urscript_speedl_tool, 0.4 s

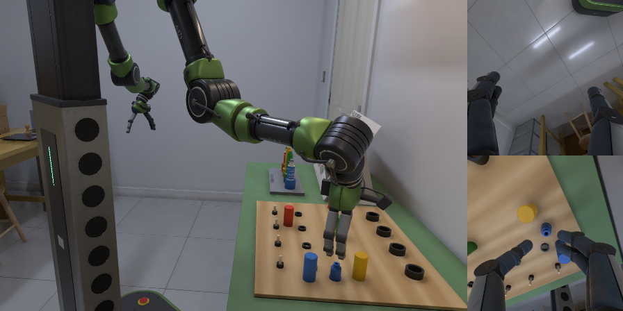R 223 346 601, 0 100 0, -50 0 -87, 37, tips 0 -27 145, 12 26 146, -12 27 146. L -490 334 1743, 0 100 0, -70 0 -71, 126, tips 0 75 145, 12 -74 147, -12 -74 147. Base. Camera 433, 1 26 97, 100 -2 0

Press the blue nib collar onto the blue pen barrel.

speedl(in_tool([0.001, -0.002, 0.079, 0.00, 0.00, 0.00]), a=5) # right
rq_move(197) # right
set_thumb([0.000, 0.009, 0.000]) # right
set_index([0.000, -0.009, 0.000]) # right
set_middle([0.000, -0.014, 0.000]) # right
speedl(in_tool([0.000, 0.000, 0.000, 0.00, 0.00, 0.00]), a=5) # left
rq_move(0) # left
set_thumb([0.000, 0.000, 0.000]) # left
set_index([0.000, 0.000, 0.000]) # left
set_middle([0.000, 0.000, 0.000]) # left
set_base([0.000, 0.000, 0.000])
